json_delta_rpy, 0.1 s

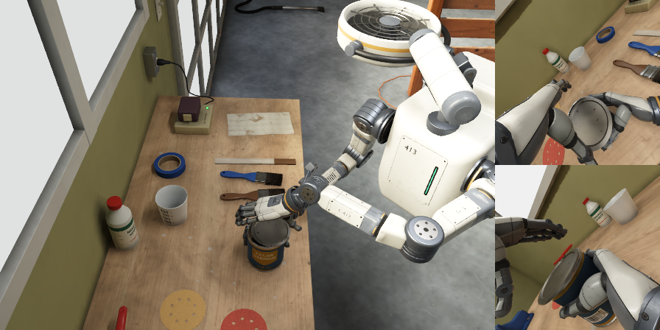R 444 -209 82, 78 62 -5, 62 -78 2, 96, tips 16 -11 123, 22 108 121, 5 106 126, -12 108 121, -27 106 101. L 440 -210 155, 1 -1 -100, -53 85 -2, 96, tips 17 36 109, 21 -129 108, 4 -129 109, -12 -128 107, -30 -121 88. Camera 988 301 1119, -48 -53 -70, -74 67 0

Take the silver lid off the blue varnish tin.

{"right": {"grip": 0.92}, "left": {"position": {"x": -1.4, "y": -1.4, "z": -7.0}, "thumb": {"thumb_x": -0.3, "thumb_y": -0.9, "thumb_z": 1.2}}}
